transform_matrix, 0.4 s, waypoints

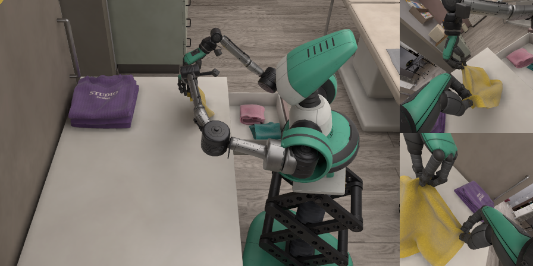R 599 -323 963, 6 4 -100, 86 50 7, 1, tips 16 36 125, 21 51 126, 9 52 126, -13 47 121, -28 49 110. L 552 -165 989, 1 -4 -100, -35 94 -4, 1, tips 16 -38 124, 21 -52 126, 4 -56 125, -13 -47 122, -28 -49 109. Base. Camera 134 1310 2139, 19 -72 -67, -97 -26 1
right matrix: -0.504 0.862 0.058 0.599 0.864 0.502 0.036 -0.323 0.002 0.069 -0.998 0.963; gripper: 0.001; thumb: 0.016 0.036 0.125; index: 0.021 0.051 0.126; middle: 0.009 0.052 0.126; ring: -0.013 0.047 0.121; little: -0.028 0.049 0.110
left matrix: -0.937 -0.349 0.010 0.552 -0.349 0.936 -0.042 -0.165 0.005 -0.043 -0.999 0.989; gripper: 0.001; thumb: 0.016 -0.038 0.124; index: 0.021 -0.052 0.126; middle: 0.004 -0.056 0.125; ring: -0.013 -0.047 0.122; little: -0.028 -0.049 0.109
base: 0.000 0.000 0.000

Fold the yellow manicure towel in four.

right matrix: -0.504 0.862 0.056 0.581 0.864 0.503 0.039 -0.277 0.006 0.068 -0.998 0.995; gripper: 0.000; thumb: 0.021 0.078 0.101; index: 0.018 0.028 0.113; middle: 0.005 0.038 0.119
left matrix: -0.939 -0.344 0.007 0.542 -0.344 0.938 -0.040 -0.116 0.008 -0.040 -0.999 1.021; gripper: 0.000; thumb: 0.021 -0.078 0.101; index: 0.018 -0.026 0.113; middle: 0.005 -0.046 0.120; ring: -0.013 -0.048 0.122; little: -0.028 -0.050 0.109
base: 0.000 0.000 0.001
